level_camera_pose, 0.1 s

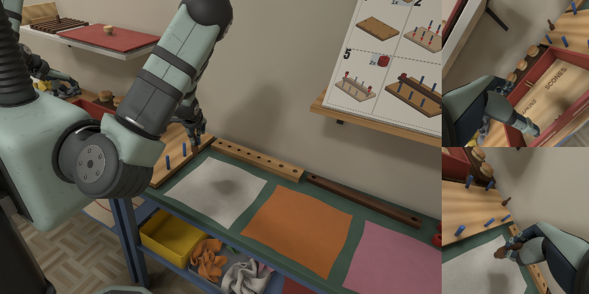R -75 533 778, 0 100 1, 23 -1 97, 3, tips 12 30 104, 21 44 106, 5 47 105, -8 36 47. L -545 485 976, 0 100 0, -55 0 -84, 81, tips 13 10 103, 18 -89 104, 3 -89 105, -11 -90 102. Base. Camera 694, 1 58 81, 100 -2 0
R481633445500600501523499597003t500500500i500500500m500500500r500500500 L364621494500600500445500416081t500500500i500500500m500500500r500500500 B500500500

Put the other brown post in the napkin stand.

R480633445500600501522499597000t502512496i498492497m500495497r500499501 L363621494500600500445500416081
